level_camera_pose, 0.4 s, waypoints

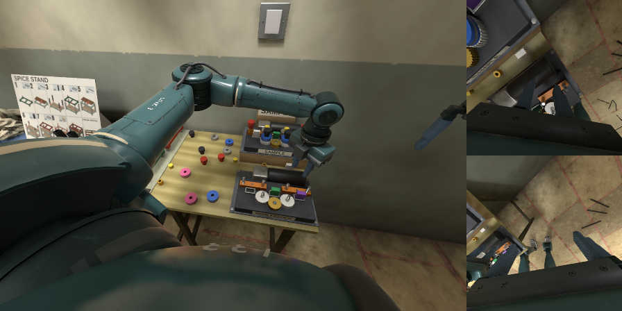R 458 216 226, 0 100 0, 81 0 -58, 110. L 216 375 330, 5 100 3, 51 0 -86, 35. Base. Camera 479, 0 69 72, 100 0 0
R615554307500600500581500442110 L554594332505600503551500414035 B500500500

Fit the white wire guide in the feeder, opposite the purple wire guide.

L555595343505600508583501445039
